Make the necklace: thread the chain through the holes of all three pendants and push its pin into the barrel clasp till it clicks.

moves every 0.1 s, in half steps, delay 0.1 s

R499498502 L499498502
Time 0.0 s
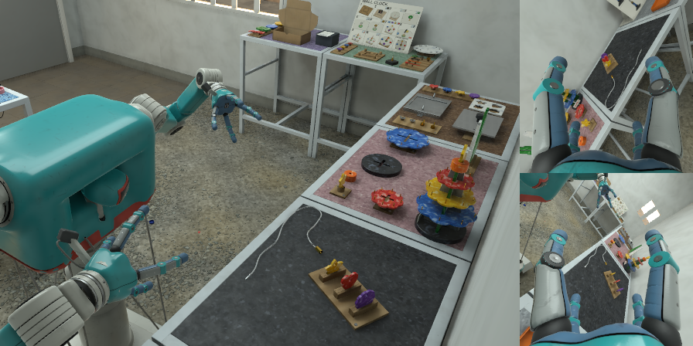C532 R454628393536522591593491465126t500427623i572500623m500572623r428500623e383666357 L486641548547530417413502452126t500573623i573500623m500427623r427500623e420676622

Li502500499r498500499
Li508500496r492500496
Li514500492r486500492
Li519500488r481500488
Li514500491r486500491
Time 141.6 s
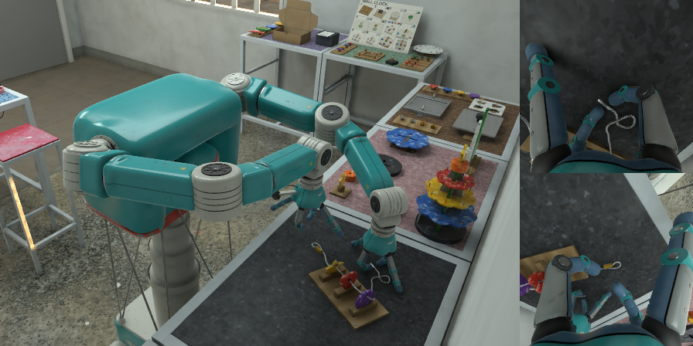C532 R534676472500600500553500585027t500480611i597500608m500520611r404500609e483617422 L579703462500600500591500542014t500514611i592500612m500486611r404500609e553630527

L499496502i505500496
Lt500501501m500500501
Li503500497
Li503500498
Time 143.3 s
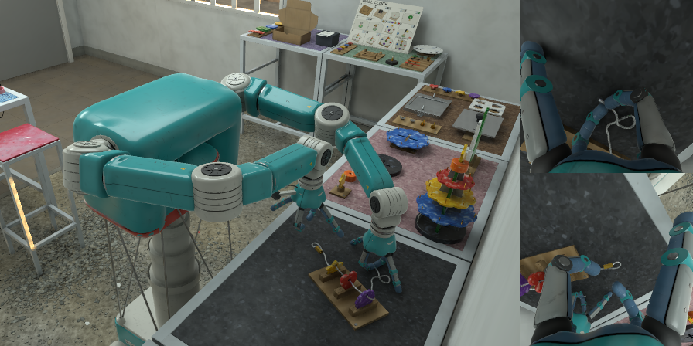C532 R534676472500600500553500585027t500480611i597500608m500520611r404500609e483617422 L579703462500600500591500542000t500506610i593500611m500493610r406500610e553630527

hold
Li495500504m500506496r505500504
L499498502t500498498i497500502m500504497r503500502
Lt500500499i499500500m500501499r501500500
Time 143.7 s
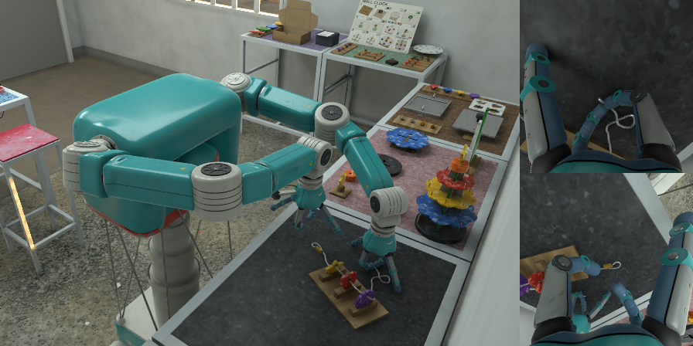C532 R534676472500600500553500585027t500480611i597500608m500520611r404500609e483617422 L579703462500600500591500542000t500506611i591500613m500493611r408500612e553630527

Lt500501500i501500499m500499500r499500499
Lt500503500m500497500
Lt500504500i500500501m500496500r501500501
Lt500506500i501500500m500494500r500500501
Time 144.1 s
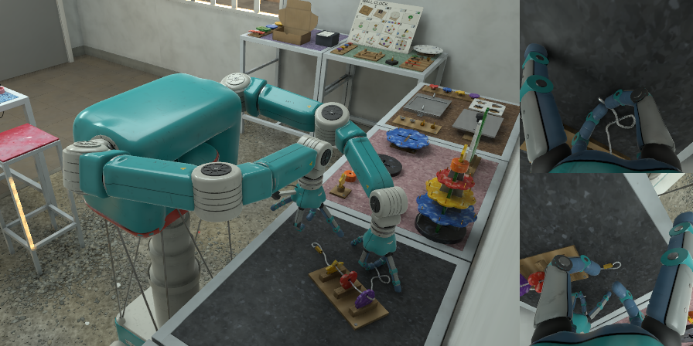C532 R534676472500600500553500585027t500480611i597500608m500520611r404500609e483617422 L579703462500600500591500542004t500509611i592500612m500491611r407500612e553630527

Li502500498r499500499
Li504500496r497500498
hold
L500496500i501500499r497500497
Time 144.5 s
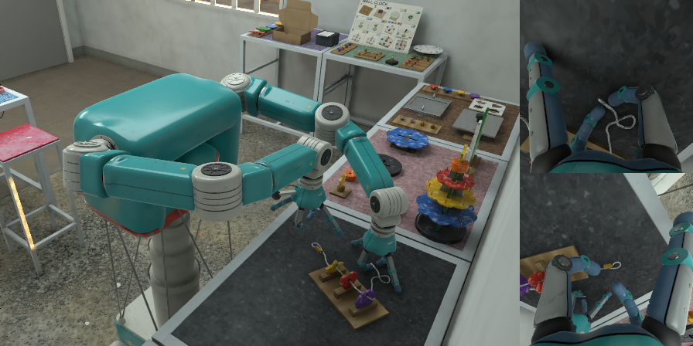C532 R534676472500600500553500585027t500480611i597500608m500520611r404500609e483617422 L579703462500600500591500542013t500513611i593500612m500487611r407500611e553630527

L500494500i504500497r497500497
L499492497r496500497
L500492496i503500497
L501496494i503500497r497500497
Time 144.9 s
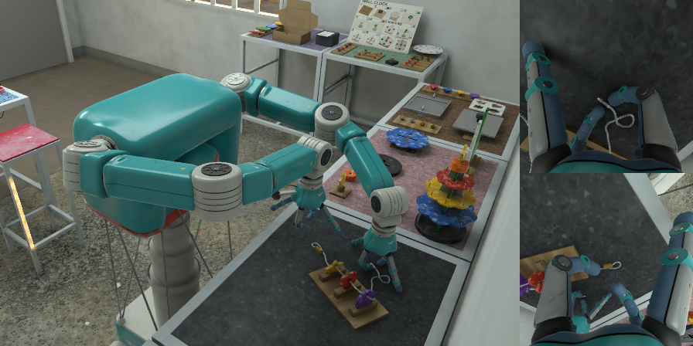C532 R534676472500600500553500585027t500480611i597500608m500520611r404500609e483617422 L579702462500600500591500542013t500513611i594500611m500487611r405500609e552630526

L501498494i503500497r499500499
L500500496i502500498
L498502499
hold
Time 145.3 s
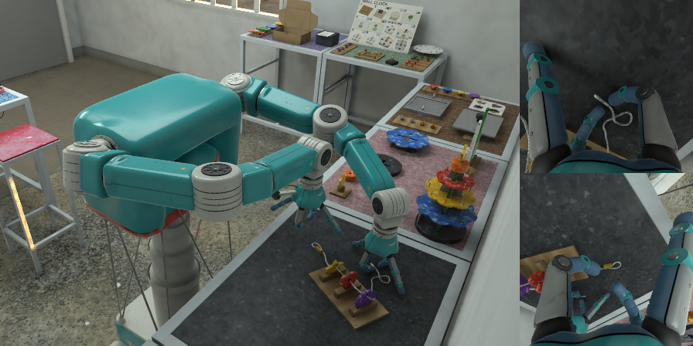C532 R534676472500600500553500585027t500480611i597500608m500520611r404500609e483617422 L580703460500600500591500542013t500513611i593500612m500487611r403500608e551631525

L499500502i502500498
Li503500497
Li504500496
hold
Li505500496m500500501
Lt500495501m500504501
Li503500497
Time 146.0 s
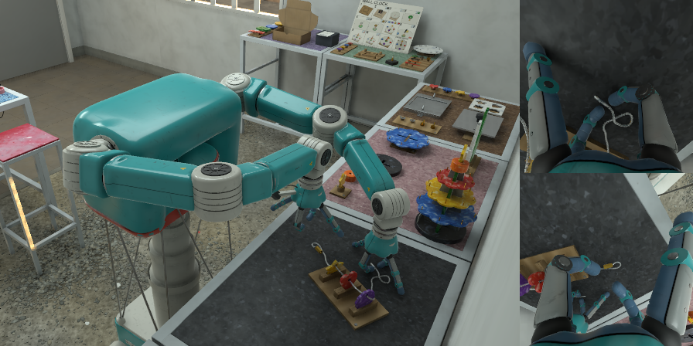C532 R534676472500600500553500585027t500480611i597500608m500520611r404500609e483617422 L580703460500600500591500542011t500512611i595500610m500488611r404500608e551631525

Lt500495500m500505500
Lt500495500m500505500
Lt500495500m500505500
Lt500500499m500501500
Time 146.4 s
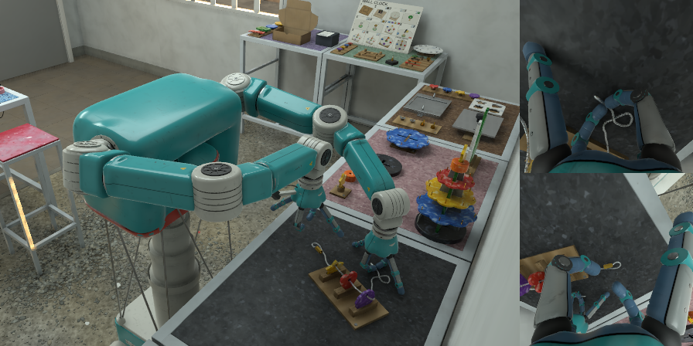C532 R534676472500600500553500585027t500480611i597500608m500520611r404500609e483617422 L580703461500600500591500542000t500506611i593500611m500492611r404500608e551631525

Lt500497498i502500498m500505497r502500501
Lt500496497i501500500m500507496r505500504
Li499500501r505500504
Li498500501r504500503
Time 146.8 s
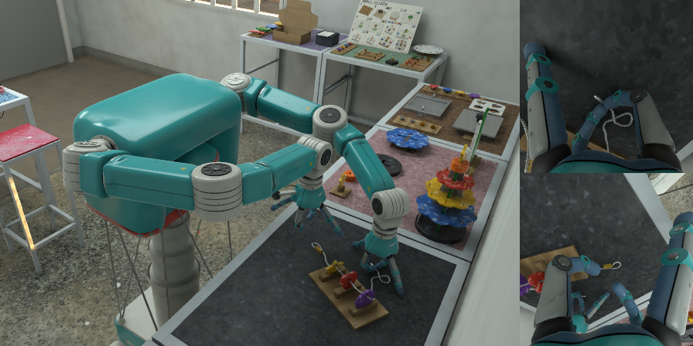C532 R534676472500600500553500585027t500480611i597500608m500520611r404500609e483617422 L580703460500600500591500542000t500506611i593500612m500493611r408500611e551631525

Li497500502r504500503
Li497500502m500506496r504500503
Li495500504r504500503
L499498502
L499496502t500495497i495500504m500507495r505500503
